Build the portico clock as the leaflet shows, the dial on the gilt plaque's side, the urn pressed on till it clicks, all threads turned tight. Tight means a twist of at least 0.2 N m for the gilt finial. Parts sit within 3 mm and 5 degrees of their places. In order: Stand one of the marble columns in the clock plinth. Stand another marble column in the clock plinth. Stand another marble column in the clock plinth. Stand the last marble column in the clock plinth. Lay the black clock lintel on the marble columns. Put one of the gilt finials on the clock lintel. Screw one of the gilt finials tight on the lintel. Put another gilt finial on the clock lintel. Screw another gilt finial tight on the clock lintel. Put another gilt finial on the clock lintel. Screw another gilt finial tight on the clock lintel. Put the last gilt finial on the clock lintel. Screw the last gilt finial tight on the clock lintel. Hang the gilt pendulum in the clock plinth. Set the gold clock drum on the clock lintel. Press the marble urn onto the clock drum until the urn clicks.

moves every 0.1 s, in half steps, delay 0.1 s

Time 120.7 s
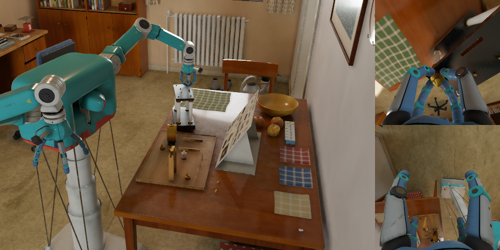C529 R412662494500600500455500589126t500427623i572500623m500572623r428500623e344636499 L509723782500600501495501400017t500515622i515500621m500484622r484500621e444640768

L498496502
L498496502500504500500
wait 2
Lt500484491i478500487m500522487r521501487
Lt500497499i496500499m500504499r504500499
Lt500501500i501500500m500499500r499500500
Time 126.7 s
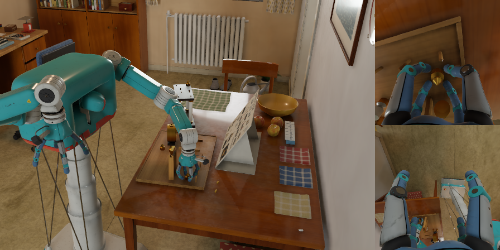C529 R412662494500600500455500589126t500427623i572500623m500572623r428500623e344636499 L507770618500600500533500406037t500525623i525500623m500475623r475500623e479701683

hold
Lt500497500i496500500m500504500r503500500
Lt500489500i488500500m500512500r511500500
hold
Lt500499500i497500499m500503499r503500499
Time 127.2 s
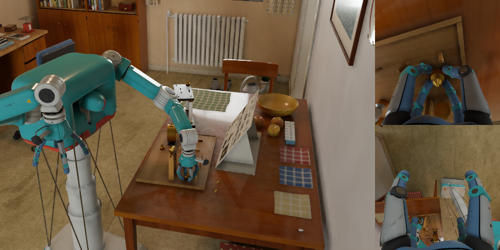C529 R412662494500600500455500589126t500427623i572500623m500572623r428500623e344636499 L507770618500600500533500406022t500518623i518500624m500482624r482500623e479701683

Lt500496498i492500496m500509496r508500497
Lt500491494i485500491m500516491r514500492
Lt500487493i481500489m500519489r519500490
Lt500488494i482500490m500518490
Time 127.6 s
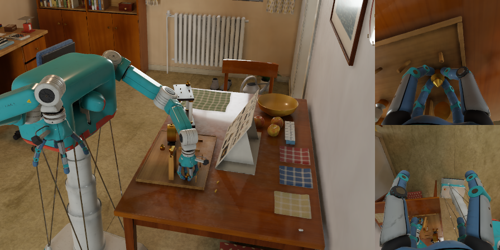C529 R412662494500600500455500589126t500427623i572500623m500572623r428500623e344636499 L508770618500600500533500406019t500517622i516500622m500484622r484500622e479701683

Lt500489495i483500491r517500491
Lm500517491
hold
L498492500
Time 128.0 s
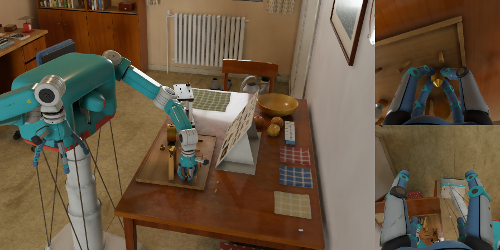C529 R412662494500600500455500589126t500427623i572500623m500572623r428500623e344636499 L507770618500600500533500406019t500517622i516500622m500484622r484500622e479701683

L498468500e504496506
L500438502
L500408500
L500386502500498500500
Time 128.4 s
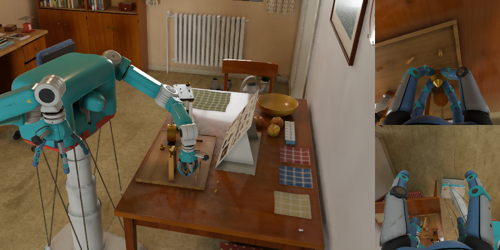C529 R412662494500600500455500589126t500427623i572500623m500572623r428500623e344636499 L507759618500600500533500406019t500517622i516500622m500484622r484500622e482698685

L499376514
L495382534500492500500
L493402568500460500500
L492426596500426502500e513476594
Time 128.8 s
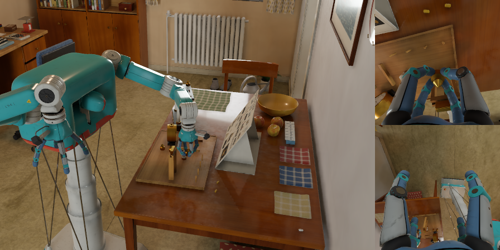C529 R412662493500600500455500589126t500427623i572500623m500572623r428500623e344636499 L507735625501600499545499411019t500517622i516500622m500484622r484500622e487688695

L490448614502412502500e506474610
L488460621502412502500e498466618
L487468625500414502500e486470621
L489468625500416500500
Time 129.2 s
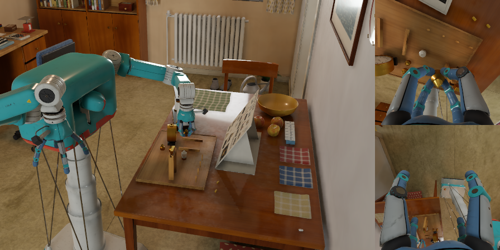C529 R412662494500600500455500589126t500427623i572500623m500572623r428500623e344636499 L504725651500600499590500455019t500517622i516500622m500484622r484500622e486682720

L489468625502416500500
L489468625502416502500
L489470625500416502500
L489472625500416500500
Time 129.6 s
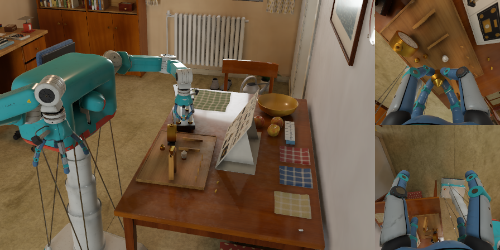C529 R412662494500600500455500589126t500427623i572500623m500572623r428500623e344636499 L501719677500600500599500516019t500517622i516500622m500484622r484500622e476675745

L489472625500416500500
L489474625502416502500
L489476625502416502500
L489478625500414500500
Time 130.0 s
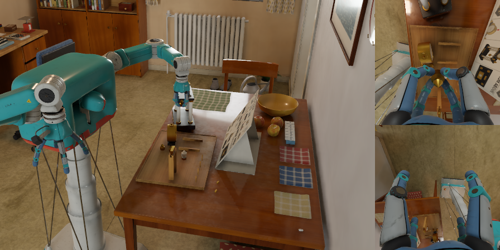C529 R412662494500600500455500589126t500427623i572500623m500572623r428500623e344636499 L499714704500600500570500571019t500517622i516500622m500484622r484500622e458658764

L487478627500414500500
L489478627502414502500
L491478626502414500500e429366469
L491480626502414498500
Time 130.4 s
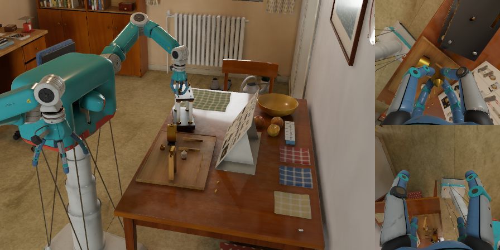C529 R411662494500600500455500589126t500427623i572500623m500572623r428500623e344636499 L496711731499600500513500599019t500517622i516500622m500484622r484500622e439626764

L489482629502414500500
L489486629502416500500
L489486627502416500500
L489486625502416500500
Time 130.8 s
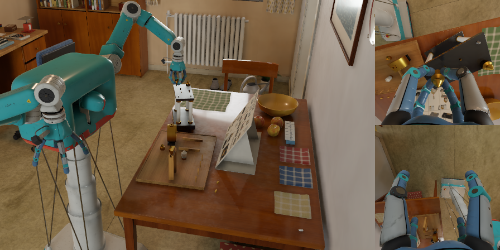C529 R411662494500600500455500589126t500427623i572500623m500572623r428500623e344636499 L493708758500600500451500587019t500517622i516500622m500484622r484500622e432616759

L488494621500418500500
L490506606500424500500
L493524568502454500500
L495536528502484500500i484500492
